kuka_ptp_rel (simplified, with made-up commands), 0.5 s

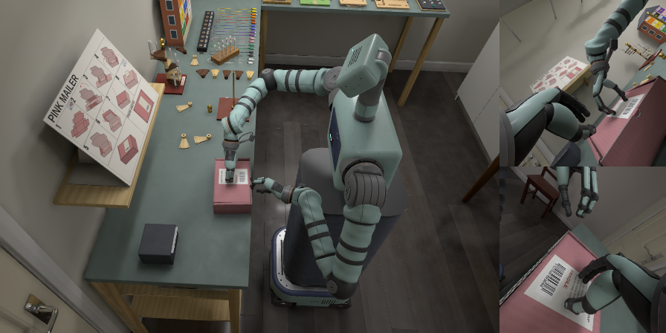R joints 63 43 -66 100 99 -60 -5, 437 -20 928, 1 1 -100, 11 99 1, 40, tips 14 13 105, 18 65 105, 4 65 105. L joints 7 41 -56 144 119 68 -136, 338 75 977, 66 -25 -71, -66 25 -71, 15, tips 13 -26 104, 18 -53 105, 3 -53 106. Torso joints 296. Base. Camera 365 836 2042, 0 -63 -78, -100 -3 2

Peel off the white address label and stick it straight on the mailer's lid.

R: PTP_REL {A1 -0.02, A2 -0.12, A3 -0.02, A4 -0.19, A5 0.02, A6 0.00, A7 -0.10}
R: GRIP(42.5)
R: SET_thumb({thumb_x -0.9, thumb_y 0.5, thumb_z 0.1})
L: PTP_REL {A1 -4.56, A2 -1.82, A3 4.75, A4 0.02, A5 4.14, A6 -5.64, A7 -2.40}
L: GRIP(15.4)
